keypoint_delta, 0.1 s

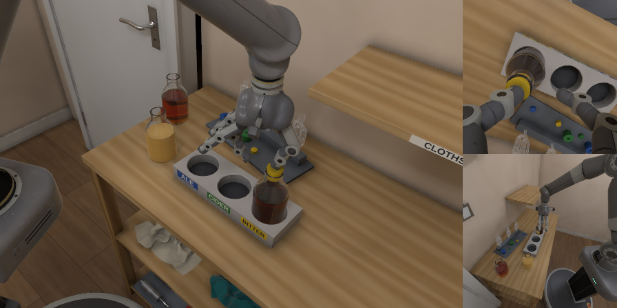R 84 548 598, 3 100 -1, -94 3 35, 43, tips 0 -34 174, 30 124 157, 0 33 178, -30 125 157. Base. Camera 754, 2 67 74, 100 -3 0

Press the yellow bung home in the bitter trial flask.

R500515501498502499489499501t500497501i500500500m500500500r500499500 B500500500
